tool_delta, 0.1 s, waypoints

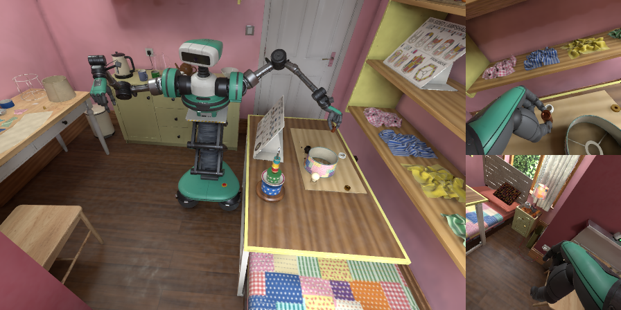R -596 549 1012, 16 99 -1, 3 -1 -100, 39, tips 15 10 125, 15 83 126, 6 44 74, -10 40 66, -21 39 59. L 623 696 1109, 6 93 -37, -99 1 -14, 8, tips 15 -30 124, 16 -61 125, 7 -45 62, -10 -43 56, -22 -42 51. Base. Camera 1705, 2 64 77, 100 -3 0

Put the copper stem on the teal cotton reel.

R499500500501501500501t500500500i500501500m500500500r500500500l501500500 L585570479493501516492t501490497i501509497m500500500r500500500l500500500 B500500500
